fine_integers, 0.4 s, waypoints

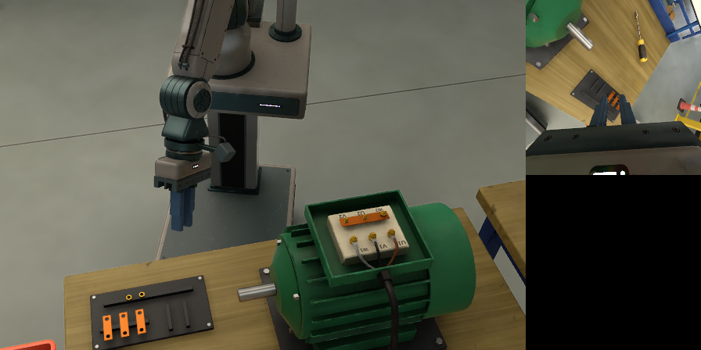R 656 11 253, 53 1 -85, 78 -39 49, 19. Camera 1323 197 1128, -67 -4 -74, -9 100 3
65602,1128,25344,22989,15280,6675,1886

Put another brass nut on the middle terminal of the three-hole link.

67088,-7504,13470,24438,18493,973,1886
